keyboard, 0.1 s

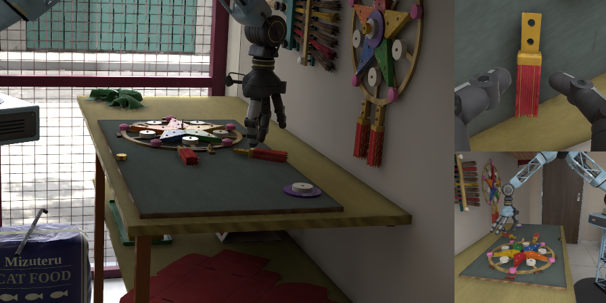R 105 447 1940, -1 100 0, 35 0 94, 40, tips 0 -33 176, 30 122 159, 0 31 178, -30 125 157. Base. Camera 517, 1 25 97, 100 -5 0

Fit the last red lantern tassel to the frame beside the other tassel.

-
